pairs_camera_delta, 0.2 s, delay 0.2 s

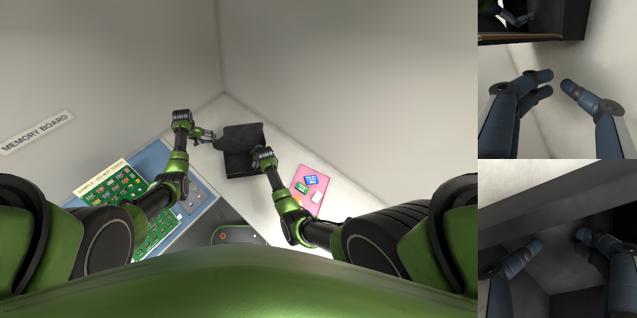R 89 22 1019, -17 46 87, -8 88 -48, 40, tips 0 -28 145, 12 30 146, -12 29 146. L -152 -109 960, 70 24 67, -70 40 59, 8, tips 0 13 145, 12 -13 146, -12 -12 146. Base. Head 0 63. Camera 938, 0 -45 -89

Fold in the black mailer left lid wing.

R: position x=+0 y=+7 z=+7 rotation rx=-0.5 ry=-0.2 rz=+0.1 grip=+4 thumb thumb_x=+0 thumb_y=-4 thumb_z=+2 index index_x=+0 index_y=-2 index_z=+2 middle middle_x=+0 middle_y=+1 middle_z=+0 | L: position x=+1 y=+15 z=-7 rotation rx=-0.1 ry=-0.4 rz=-0.9 grip=+4 thumb thumb_x=+0 thumb_y=+2 thumb_z=+1 index index_x=+0 index_y=-1 index_z=+1 middle middle_x=+0 middle_y=-2 middle_z=+1 | base forward=+0 left=+0 turn_left=+0.0 | head pan=+0.2 tilt=+0.0
